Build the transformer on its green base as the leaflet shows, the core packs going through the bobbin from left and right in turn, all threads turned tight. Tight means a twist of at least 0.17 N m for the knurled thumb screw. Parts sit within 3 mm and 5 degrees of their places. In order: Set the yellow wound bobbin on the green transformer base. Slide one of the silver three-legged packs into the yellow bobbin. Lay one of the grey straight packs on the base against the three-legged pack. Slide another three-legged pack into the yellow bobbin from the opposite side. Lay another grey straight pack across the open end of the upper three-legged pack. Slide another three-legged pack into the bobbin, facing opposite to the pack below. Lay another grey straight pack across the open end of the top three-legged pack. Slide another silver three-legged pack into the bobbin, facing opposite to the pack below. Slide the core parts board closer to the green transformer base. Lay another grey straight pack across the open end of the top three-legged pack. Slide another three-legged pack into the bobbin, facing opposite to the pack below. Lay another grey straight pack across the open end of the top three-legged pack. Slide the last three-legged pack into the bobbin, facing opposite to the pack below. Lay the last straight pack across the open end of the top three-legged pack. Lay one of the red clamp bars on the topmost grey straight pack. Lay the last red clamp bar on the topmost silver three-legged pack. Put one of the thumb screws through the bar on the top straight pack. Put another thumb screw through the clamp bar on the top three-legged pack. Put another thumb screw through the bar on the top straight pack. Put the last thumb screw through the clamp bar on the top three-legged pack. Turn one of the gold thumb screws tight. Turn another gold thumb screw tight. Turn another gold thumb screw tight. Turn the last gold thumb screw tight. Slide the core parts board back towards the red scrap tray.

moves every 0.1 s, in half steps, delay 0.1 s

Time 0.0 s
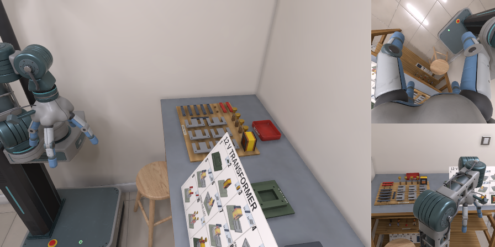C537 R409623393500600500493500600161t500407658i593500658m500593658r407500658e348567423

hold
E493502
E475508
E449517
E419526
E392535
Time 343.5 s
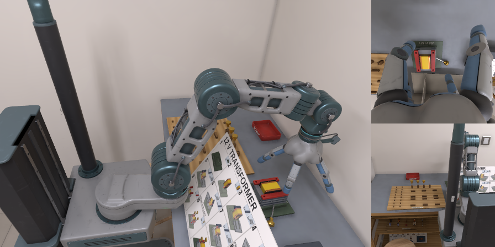C537 R592646382500600500445500417128t500423663i605500652m500570665r395500653e521568375

Rm500514495
hold
Rt500511499i487500500m500494497r513500500
R499500497500498500500
R499500496500494500500t500510499i488500500m500490499r511500500
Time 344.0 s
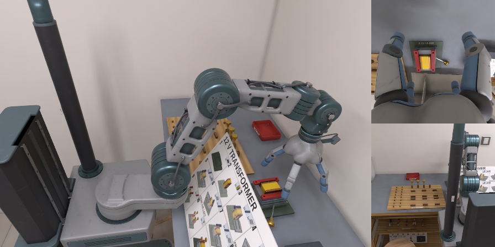C537 R592646382500600500445500417161t500409658i592500657m500591658r408500658e521568375

R500500494502494501500t500510500i489500500m500489500r510500500
R498502493502492501500t500512500i488500500m500488500r511500500
R497502490502490501500t500512500i488500500m500488500r511500500
R497502490503488499500t500511500i488500500m500489500r511500500
R498500489503488499500t500512500i488500500m500488500r511500500
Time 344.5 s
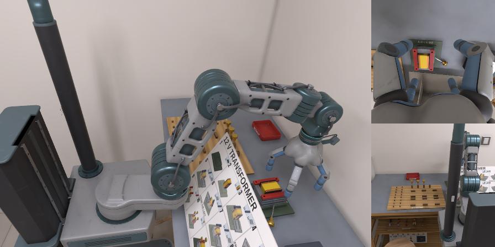C537 R592646381500600501451501413124t500429658i572500658m500572658r426500658e521568373

R496502486504484499500t500512500i488500500m500488500r511500500
R495502483504482499500t500511500i488500500m500488500r511500500
R496502482504482499500t500512500i488500500m500488500r511500500
R495502483504480499500t500512500i488500500m500488500r511500500
R496502482505478498500t500512500i488500500m500488500r512500500
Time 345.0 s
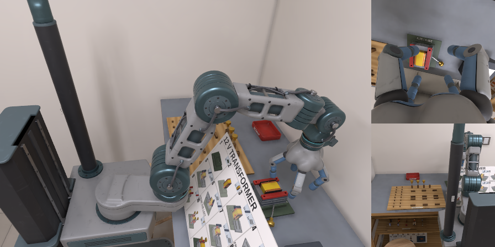C537 R591647377500600505464504407091t500446658i555500658m500556658r441500658e520567370

R497502480507476498500t500512500i488500500m500488500r512500500
R495502479507476498500t500513500i488500500m500488500r512500500
R493504478505476498500t500513500i487500500m500487500r513500500
R493506478506474496500t500513500i487500500m500487500r513500500
R495508479508474496500t500506500i488500500m500487500r513500500
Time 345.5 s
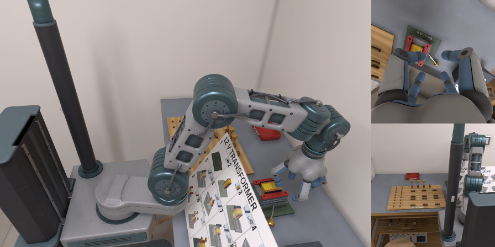C537 R589647372501600510485510402054t500465658i538500658m500538658r458500658e519567365

R495510477507474498500t500505500i494500500m500494500r512500500
R495512477505476498500i495500500m500495500r507500500
R495512479506476496500t500503499i497500499m500496499r503500499
R495512479506476496500t500501500i498500500m500498500r502500500
R495512479506476496500
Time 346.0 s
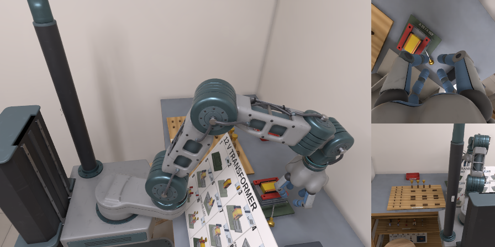C537 R588650367501599516508515402034t500474658i527500658m500527658r473500658e519567359

R494512481506476496500t500499500r501500500
R494510481506478496500
R494510481506480496500
R496510482504480495500
R497510484504480495500
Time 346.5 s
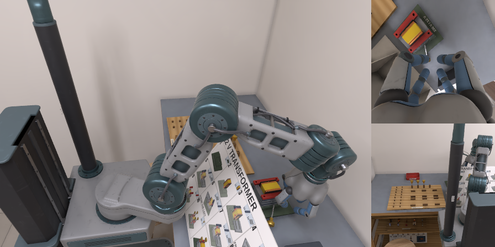C537 R586653362501598521529520406033t500474657i526500658m500526658r474500658e519568354

R494512487503486497500
R488518492503494499500
R486522497
R485524499
R486524497
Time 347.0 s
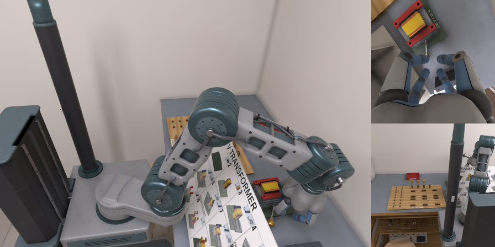C537 R584657359501597524540521411033t500474657i526500658m500526658r474500658e518568351

R486524497
R485524499
R485522499
R487522500
R487522500
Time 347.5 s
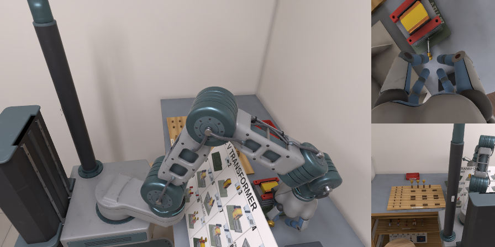C537 R581664358501597524539521411033t500474657i526500658m500526658r474500658e517567351

R489520500
R491518501
R490518503
R493516502
R495514502
